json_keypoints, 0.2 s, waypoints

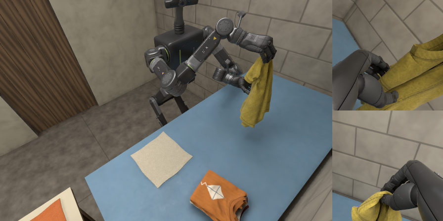R 563 10 1321, 37 50 -79, 91 0 42, 0, tips 14 36 126, 20 50 125, 4 50 125, -13 47 122, -28 49 109. L 524 44 1092, 88 -47 -10, -47 -88 0, 36, tips 15 -20 125, 21 -71 126, 4 -72 125, -13 -73 121, -28 -75 109. Base. Camera 873 -732 1712, -61 39 -69, 61 79 -9
{"right": {"points": [518.9, -50.1, 1415.7, 553.7, 9.6, 1317.1, 571.8, 9.5, 1325.4], "thumb": [14.3, 35.6, 125.7], "index": [19.6, 50.2, 125.4], "middle": [4.4, 50.2, 125.3], "ring": [-13.0, 47.4, 121.9], "little": [-27.6, 48.7, 109.0]}, "left": {"points": [419.3, 100.3, 1104.5, 511.0, 18.9, 1092.0, 537.8, 68.6, 1092.0], "thumb": [15.0, -20.4, 124.8], "index": [21.1, -71.3, 125.7], "middle": [4.0, -72.4, 125.4], "ring": [-12.7, -73.1, 121.4], "little": [-27.7, -75.3, 109.1]}, "base": [0.0, 0.0, 0.000]}

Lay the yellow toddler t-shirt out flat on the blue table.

{"right": {"points": [518.9, -50.0, 1415.9, 553.7, 9.6, 1317.2, 571.8, 9.5, 1325.6], "thumb": [16.5, 57.7, 117.8], "index": [19.6, 39.4, 121.7], "middle": [4.7, 45.8, 123.3], "ring": [-13.0, 47.3, 121.8], "little": [-27.5, 48.7, 109.0]}, "left": {"points": [419.5, 100.5, 1104.5, 513.3, 23.1, 1092.1, 535.8, 64.8, 1092.1], "thumb": [15.0, -25.4, 124.8], "index": [21.1, -65.4, 125.7], "middle": [4.0, -67.4, 125.5], "ring": [-12.7, -68.2, 121.4], "little": [-27.7, -70.5, 109.1]}}
